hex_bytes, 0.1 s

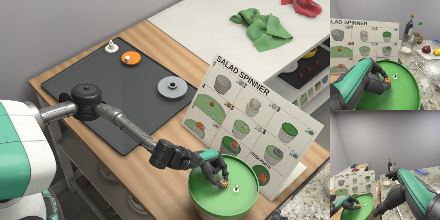R 191 792 363, 3 62 79, 91 -34 23, 96, tips 15 -12 123, 21 106 124, 4 106 125, -13 107 122, -28 104 102. L 177 1017 607, 53 76 -38, -62 4 -79, 4, tips 16 -32 125, 16 -58 126, 6 -43 68, -10 -42 61, -21 -40 54. Base. Camera 2035, 1 76 65, 100 -1 0

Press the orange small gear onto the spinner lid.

8008008008008008000008008008008008008008008008008008008008008008007F0800815800800800FFF800800800800800800800800800800800800800800800800800800
